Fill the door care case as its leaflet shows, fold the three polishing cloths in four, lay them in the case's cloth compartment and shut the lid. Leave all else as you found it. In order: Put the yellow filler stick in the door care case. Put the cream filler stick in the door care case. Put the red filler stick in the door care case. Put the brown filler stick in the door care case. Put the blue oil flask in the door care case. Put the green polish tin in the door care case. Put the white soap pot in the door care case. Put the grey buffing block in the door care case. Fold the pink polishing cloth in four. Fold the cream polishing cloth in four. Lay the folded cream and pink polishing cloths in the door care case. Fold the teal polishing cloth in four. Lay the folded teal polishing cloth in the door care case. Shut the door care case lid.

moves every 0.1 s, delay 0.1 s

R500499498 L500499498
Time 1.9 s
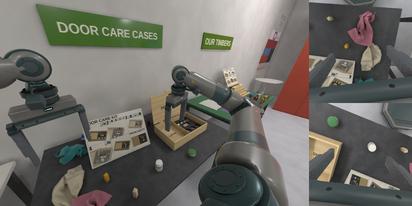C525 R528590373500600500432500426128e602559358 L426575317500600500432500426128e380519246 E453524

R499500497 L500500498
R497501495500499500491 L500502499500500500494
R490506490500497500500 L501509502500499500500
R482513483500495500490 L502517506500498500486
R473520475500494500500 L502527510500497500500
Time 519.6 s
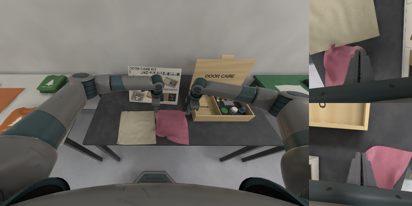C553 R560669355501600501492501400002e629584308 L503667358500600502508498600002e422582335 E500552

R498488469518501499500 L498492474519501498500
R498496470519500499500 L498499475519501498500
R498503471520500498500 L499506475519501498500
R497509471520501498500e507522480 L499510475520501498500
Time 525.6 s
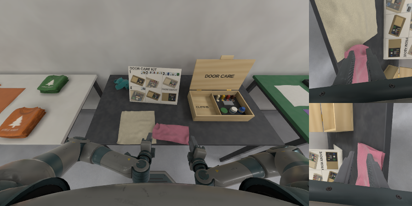C552 R559675312511554584484584448031e632621271 L493672316511562578500421562030e406638287 E500552

R477488523489495498507 L476492516491499502504
R469484532486493498500 L467489523487499503500
R464482536483492498509e483483550 L461487528485499504503
R461484538482492498500e478481555 L458486530484499504500
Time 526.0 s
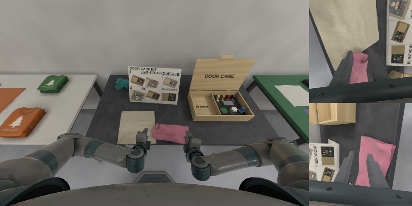C552 R551672321508564577489577437040e630619279 L485669322508570571502429570040e399633290 E500552

R459487538481492499500 L457487530484499504500
R457494537480494499500 L457492531484498503500
R456499536480495500500 L458497532484498503500e463457514
R455502536479496500500 L459503534483497502500
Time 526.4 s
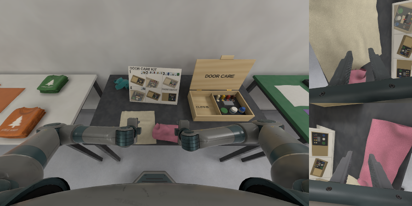C553 R538668334503579561496561421040e621613296 L471666333504583556504444582040e386620296 E500552

R455504536479497501500 L460507535483497501500
R455504536479497501500 L460509536483497500500
R455504535479497501500 L460510535483497499500
R455504535480497501500 L460509535483497499500
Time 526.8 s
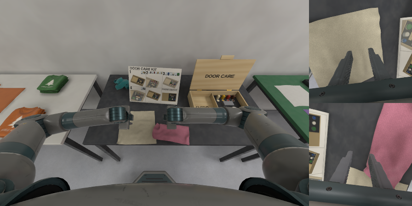C553 R523670346501592540500540408040e608609311 L457669345501592539502461592040e376607299 E500552

R456504534481497501500 L461509535483497500500
R461507532483498501500 L465510534484497500500
R467510529485498501500 L469513531485497500500
R475516524488499501500 L476516526488498500500
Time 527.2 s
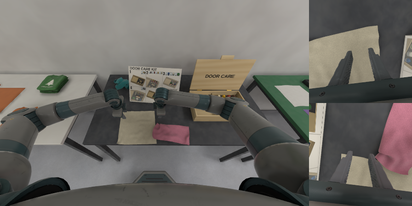C553 R508672358500598518502518402040e592605321 L445673357500598519498481598040e372599301 E500552

R480520521491499501500 L483519522490499500500
R484523518493500500500 L488522518492500500500
R485523518494500500500 L491524517493500500500
R487522516495500500500 L492522515494500500500
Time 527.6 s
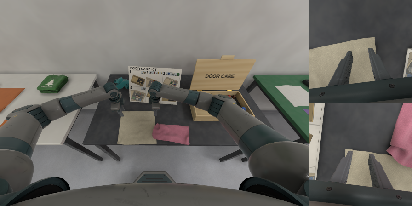C553 R501680366500600506503506400040e579605325 L438680365500600507497493600040e375598304 E500552

R489520515496500500500 L494520513495500500500
R492514510497500500500 L495514509496500500500
R495508506 L498508505
R498503503
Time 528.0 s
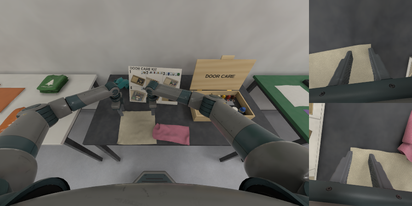C553 R497686370500600500503500400040e569606325 L436687369501600500497500600040e380600307 E500552

hold
hold
L501499500
hold
hold
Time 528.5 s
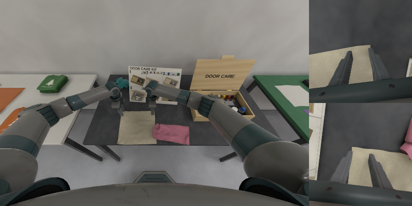C553 R496687371500600500503500400040e568606326 L436687369501600500497500600040e380601307 E500552

hold
hold
R502499498 L502498498
hold
L502498499
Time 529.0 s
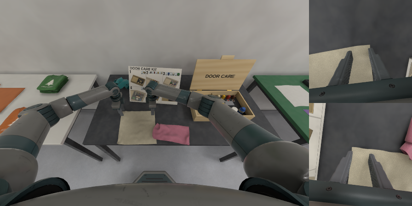C553 R497687371500600500503500400040e568606325 L436687370501600500497500600040e380601307 E500552

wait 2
R501500499 L501500499
R501501499 L500501498
R502504499 L500504498
R502507498 L499506498500500501500
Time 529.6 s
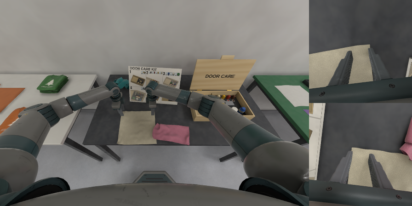C553 R497687371500600500503500400040e568606325 L436688370501600500497500600040e380601307 E500552

R503509498 L499508498
R503510498 L499508498
R502508498499500500500 L499506498
L500504499
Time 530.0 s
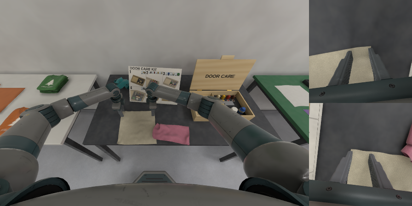C553 R497690371500600500503500400040e568608325 L436690369500600500497500600040e381602307 E500552

R501501499
L501500499
hold
hold
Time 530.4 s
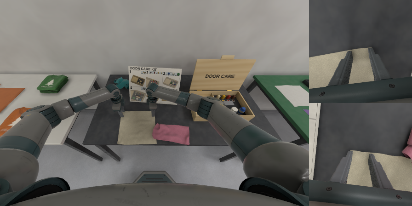C553 R497692371500600499503499400040e567608324 L435692369500600500497500600040e381603307 E500552

R501500499 L501499499
R501501499 L500501499
R501502499 L500502499
R501503499 L501503499
R501503499 L501503499
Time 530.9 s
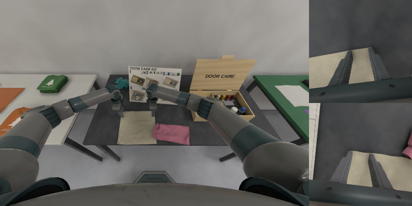C553 R498692371500600499503499400040e567608324 L435692369500600500497500600040e381603307 E500552

R501503499 L501503499
R501503498500500500496 L501503499500499500496
L501503498
R501502497500500500496 L501503497500500500490
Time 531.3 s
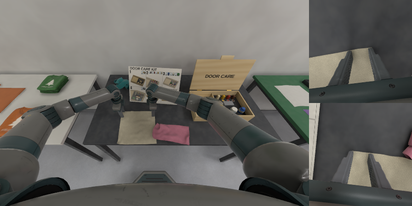C553 R497693371500600500503500400036e567609325 L435693370500600500497500600036e382603307 E500552

R501502496 L501503497500500500496
R501502496500500500496 L501503496500500500497
R501502496
R501502496500500500497 L500502495
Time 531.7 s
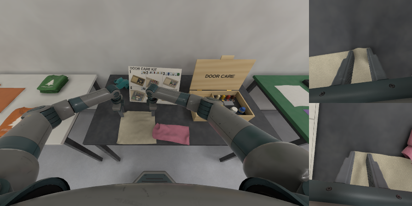C553 R497693371500600500503500400029e567609324 L435693369500600500496500600027e381603307 E500552

R501502495 L500502495500500500497
R502502495500500500496 L500502495500500500494
L501503495
R502502496500500500496 L501503496499500500497
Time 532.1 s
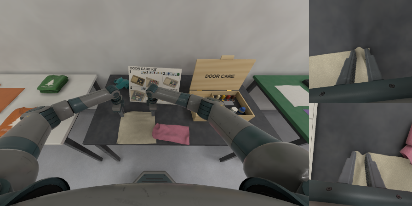C553 R497693370500600500503500400022e567609324 L435693368500600500496500600021e381603306 E500552

R502503496 L500502495
R501503496500500500497 L500503495499500501496
R501503496 L500503495500500501500
R502503495499500500496 L500502495500500500497
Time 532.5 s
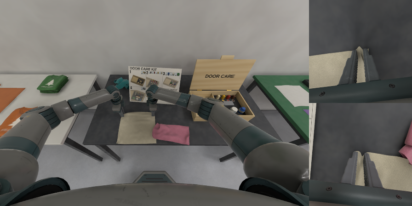C553 R497693369500600500504500400015e568609324 L435693368500600500496500600015e381603306 E500552

L500503495
R502503495500500500494 L500503495500500500494
R502503494500500500494 L500503494499500501494
R502503494 L500503493
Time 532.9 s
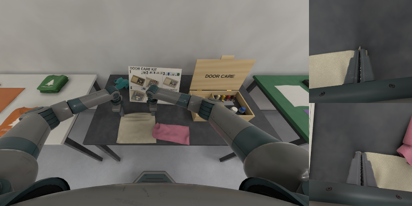C553 R497693368499600500504500400002e569610324 L436693367500600500497500600003e380603306 E500552

hold
R502503496 L500503495500500500500
L499503497
hold
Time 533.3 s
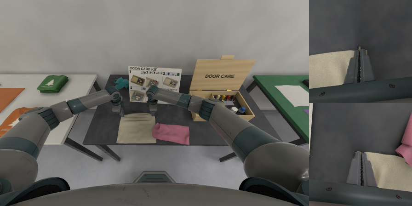C553 R497693368499600500504500400002e569610323 L436693366500600500497500600003e380603305 E500552

hold
R502502497500500499497 L499502497499500501497
R502500497 L499501497
R502499498 L499500497
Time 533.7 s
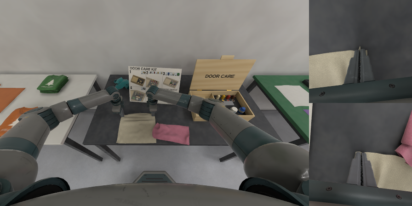C553 R497693367500600500503500400002e569610323 L436693366500600500497500600002e380603305 E500552

R501498498499500500504 L499499498500500500504
L499498498
R501498499500500500500
hold
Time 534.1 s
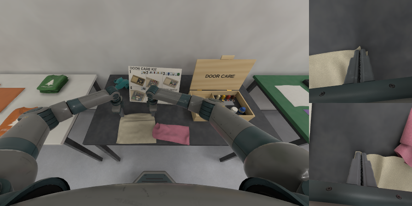C553 R497692367500600499503499400002e569610323 L436692365500600500497500600002e379603305 E500552

hold
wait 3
R501497497 L501496497
R501493495501500500500 L501492496
R501485492502500500500 L501485493501500501500
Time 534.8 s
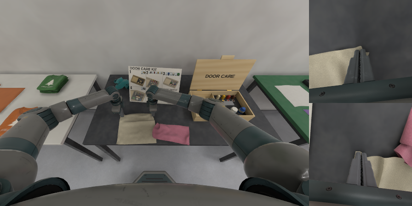C553 R497692367500600500503500400002e569610323 L436692365500600500497500600002e379603305 E500552

R501479489503500500500 L502478489502500501500
R501474487503501500500 L502474487503500500500
R500473485504501500500 L502472485504500500500
R500473483505501500500 L502473483506500500500
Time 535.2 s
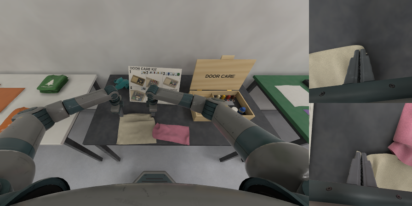C553 R497686364500600503503503400002e573609323 L436686362500600502497498600002e376601303 E500552

R501475481507500500500 L502474481507500500500
R501475479509500500500 L502476479509501500500
R501477477510500500500 L502477478509501501500
R502480477511500500500 L502480478511500501500
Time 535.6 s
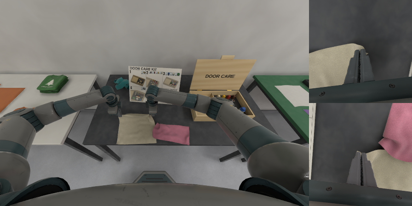C553 R497677358500599511502511401002e578608323 L436677357500599511497489599002e369598299 E500552

R501484477511500500500 L502484478512500501500
R502490479512500500500 L502489479513500500500
R502494479514500500500 L502494479514501500500
R501497479515500501500 L501496480514500500500
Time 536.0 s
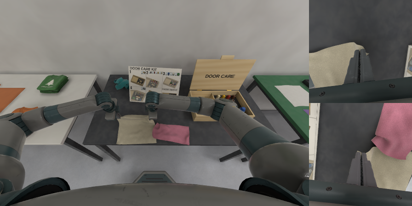C553 R498672351500597524502524403002e582609322 L436672350499597524498476597002e363597293 E500552

R501498478515500501500 L502498479515500500500
R501502479516500501500 L502502480516500500500
R502507479517500500500e498515489 L502506480517501501500
R501511479518501500500 L502511480518501501500
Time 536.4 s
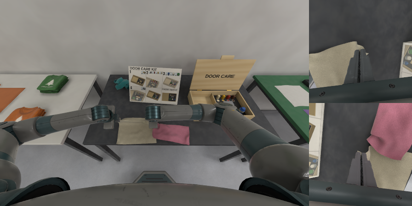C553 R498671344499591541502541409002e583613319 L437671343499591541498459591002e359600284 E500552

R501513479518501500500 L502512479519500500500
R501514478519500500500 L502514479519500500500
R501514479519500500500 L502513479519500500500
R501514479517500501500 L502514480518501501500
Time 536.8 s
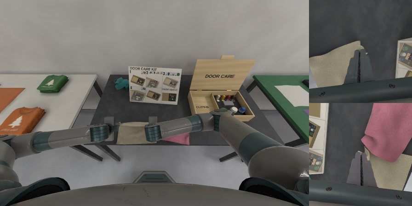C553 R498676337500580559502559420002e582620314 L437676337498581559498441581002e358607274 E500552

R501515481515500501500 L502514481516501500500e502517474
R501515482513500501500 L502514483514500500500
R501515483511500500500 L501514484512500500500
R501515484510500500500 L501515484510500500500
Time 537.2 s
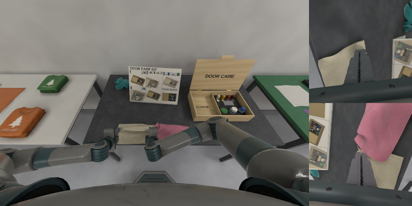C552 R498681331499568573501573432002e579627308 L437681331498568573499427568002e358613265 E500552

R501514485510500500500 L501514485509500501500
R502511487508500500500 L502511488508500500500
R501507491 L501507491506500500500
R501504495
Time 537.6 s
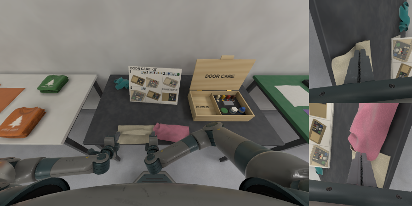C552 R498686327499559581501581441002e577633302 L437686326498560580499420560002e360618258 E500552

R501501498501500500500e498499501 L501501497
hold
hold
hold
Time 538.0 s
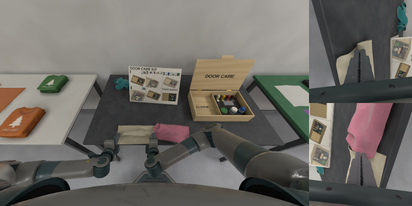C552 R498687326499557582501582443002e576633302 L437687325498558582499418558002e360619257 E500552

hold
R500499498503500501500 L501499498503500501500
R499499497505500501500e500509490 L500499497505501501500
R499499495508500501500e501515481 L500499496508501500500
R500498494510500500510e502518476 L500498495510501500510
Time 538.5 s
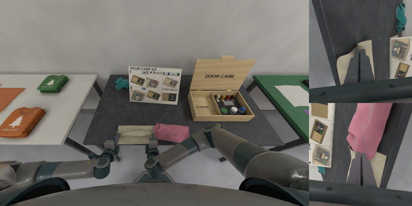C552 R498687325499556583501583444002e576634301 L437687324498556583499417556002e361619256 E500552

R500497494509500500508e503515478 L501497494509500500508
R501496496506500500510e503511483 L501496495506500500508
R501495497e504508487 L501495496
R501495495501500500505e505507488 L501495495501500500505
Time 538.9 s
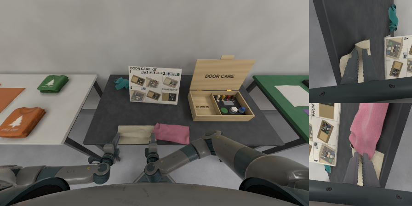C552 R498686324499548588500588452018e577639294 L437686323499548588500412548019e361621253 E500552

R501494489e505510483 L501494489
R501493482499500500503e506513476 L500493483500500500503
R501492478498500500500e507515471 L500492478
R501491477498500501503e506515469 L500491477500500500503
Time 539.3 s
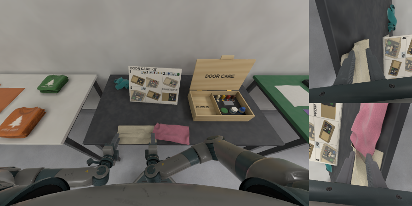C553 R498685321499548588501588452026e578642288 L437685320499547588499412547027e360620251 E500552

R501489481497501502500e506513470 L501489480
R501486486496502503503e505512472 L502485486498499498500
R501481493494503504500e503510475 L503480492497498496500
R501478498494504504500e501509477 L504477496496498495504
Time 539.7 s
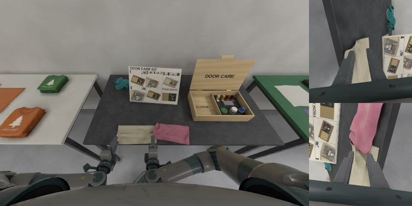C552 R498681315499551586499586449032e580647278 L437681314499548588499412548030e359619249 E500552

R501478501494504504500e499507482 L504478498496498495500
R501482501495503504500e498506486 L503481499497499496500
R501488500e499504492 L502488499498499498500
hold
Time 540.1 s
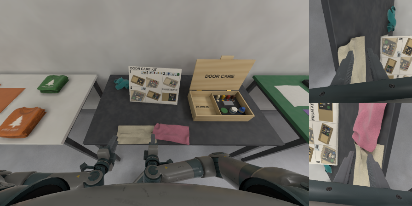C552 R498675314500558582493581442032e580650271 L438675313500552585493415552034e357617249 E500552

hold
hold
hold
R501499500499500500500e499501496 L501499500499500500500
R500499501497500500500e499503492 L500499502497500500500
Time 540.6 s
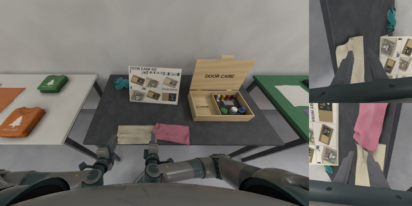C552 R498673315500559581491581442032e580650270 L438673313500553585492415553034e357617249 E500552

R500499503493500500500e497504489 L499498506492501501500
R500498506489499499503e494505489 L499498509488501501500
R500497509485499499500e489505490 L499497512483502501500
R499496510482499498500e484505493 L498497513480502502503
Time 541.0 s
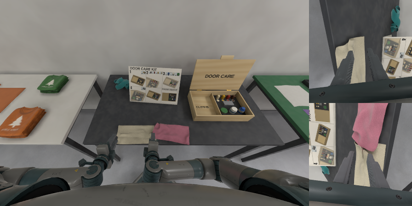C552 R498673316500564577492576436035e580652267 L438673315500559581493419559034e356615253 E500552

R499495510481498498500e481502503 L498496514479502502500
R499496510480498498500 L498497513479502502500
R499498509480498499500 L499499511478502501500
R499499509480499499504 L499501510478502501500
